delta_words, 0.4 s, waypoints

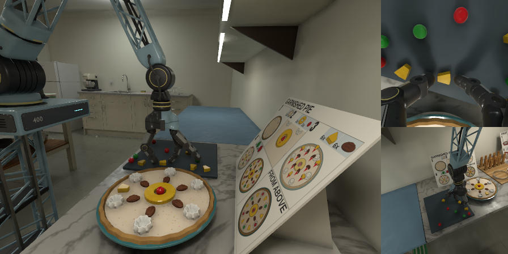R -91 268 570, 1 100 0, 98 -1 17, 33, tips 0 -29 176, 30 122 159, 0 27 178, -30 123 159. Camera 305, 1 25 97, 100 -3 0

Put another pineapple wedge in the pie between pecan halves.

R down 1 tipaway 0 close 10t500506500i500502498m500495500r500502498
